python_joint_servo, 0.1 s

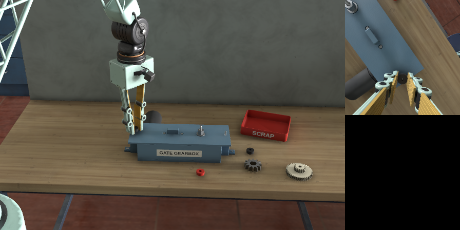R joints 33 32 123 0 26 -80, 550 -342 104, 0 0 -100, -73 68 0, 24. Torso joints 150. Base. Camera -731 -521 884, 87 3 -50, 4 -100 1
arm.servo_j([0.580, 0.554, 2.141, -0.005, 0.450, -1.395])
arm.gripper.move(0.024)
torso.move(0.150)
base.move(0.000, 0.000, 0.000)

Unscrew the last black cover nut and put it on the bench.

arm.servo_j([0.579, 0.552, 2.143, -0.002, 0.447, -1.762])
arm.gripper.move(0.022)
